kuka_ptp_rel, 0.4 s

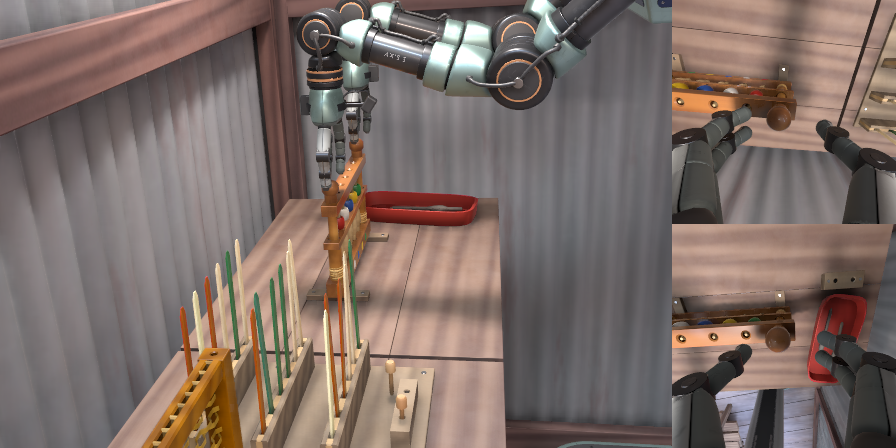R joints 40 -11 68 -9 -107 95, 614 -151 238, 2 -1 -100, -1 -100 1, 68, tips 0 -43 145, 12 43 147, -12 42 147. L joints 40 -11 68 -9 -107 -83, 614 146 239, 2 0 -100, -4 100 -1, 69, tips 0 43 146, 12 -42 147, -12 -43 147. Torso joints 857. Base. Camera 346 1371 613, 20 -92 -35, -98 -19 -7

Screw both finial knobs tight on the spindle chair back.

R: PTP_REL {A1 -9.48, A2 3.94, A3 20.92, A4 1.72, A5 -2.82, A6 -15.30}
R: GRIP(69.9)
L: PTP_REL {A1 -9.49, A2 4.13, A3 20.88, A4 2.35, A5 -2.72, A6 7.52}
L: GRIP(70.0)
